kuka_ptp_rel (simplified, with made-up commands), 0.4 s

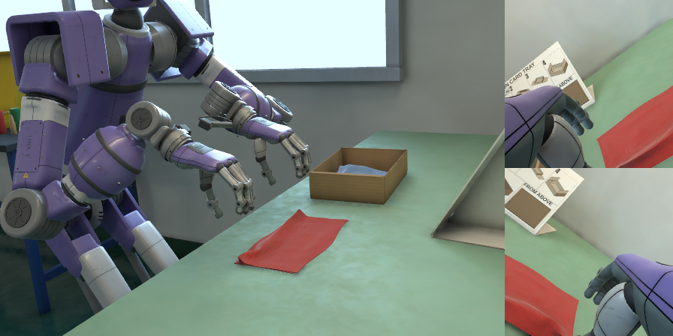R joints 27 27 -13 141 4 -82 29, 453 -181 899, 30 0 -95, 95 -1 30, 52, tips 15 13 124, 21 80 125, 4 80 126, -12 81 121. L joints 68 28 -69 132 -5 -101 71, 454 26 900, 31 0 -95, -95 0 -31, 56, tips 15 -11 124, 21 -82 125, 4 -82 125, -13 -82 122. Torso joints 412. Base. Camera 988 -957 1228, -51 82 -27, 86 51 -8

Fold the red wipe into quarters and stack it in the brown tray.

R: PTP_REL {A1 0.02, A2 1.14, A3 1.92, A4 0.22, A5 2.26, A6 -0.04, A7 -0.34}
R: GRIP(81.8)
R: SET_thumb({thumb_x 0.1, thumb_y -17.3, thumb_z 0.0})
R: SET_index({index_x -0.2, index_y 16.4, index_z 0.0})
R: SET_middle({middle_x 0.0, middle_y 17.2, middle_z 0.0})
R: SET_ring({ring_x 0.1, ring_y 16.0, ring_z -0.1})
L: PTP_REL {A1 1.13, A2 1.74, A3 1.49, A4 -0.87, A5 5.44, A6 6.02, A7 -3.45}
L: GRIP(56.6)
